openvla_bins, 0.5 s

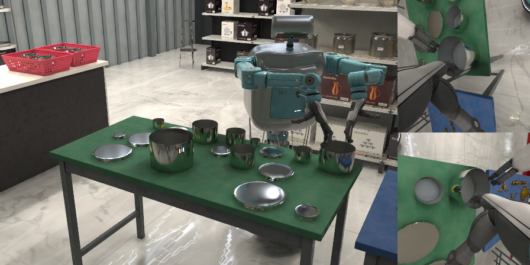R 456 9 1760, -51 85 -10, 85 52 10, 96, tips 15 -37 106, 21 129 107, 4 130 108. L 711 -7 1796, 62 78 5, 77 -62 13, 96, tips 15 37 106, 21 -130 107, 4 -130 108. Base. Camera 803, -1 -93 -36

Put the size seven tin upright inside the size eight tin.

124 163 140 128 128 128 255 128 128 128 128 128 128 128 128 128 134 162 142 129 128 128 255 128 128 128 128 128 128 128 128 128 128 128 128
